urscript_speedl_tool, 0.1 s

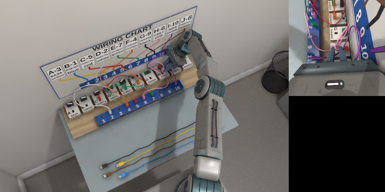R 118 1283 777, -54 81 -24, -44 -3 90, 14. Base. Camera 1358, 1 90 43, 100 -1 0

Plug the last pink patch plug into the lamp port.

speedl(in_tool([-0.006, -0.005, 0.023, 0.00, 0.00, 0.00]), a=5)
rq_move(255)
set_base([0.000, 0.000, 0.00])
